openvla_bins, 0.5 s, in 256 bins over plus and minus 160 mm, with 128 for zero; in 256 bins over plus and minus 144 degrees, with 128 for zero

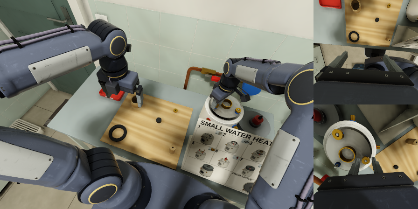R 283 -2 731, 0 57 82, -81 48 -33, 36. L -112 -21 534, 0 56 83, 94 28 -19, 110. Base. Head 20 56. Camera 812, 0 -56 -83

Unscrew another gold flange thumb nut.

129 129 130 128 128 128 25 128 128 128 128 128 128 255 128 128 128 128 128
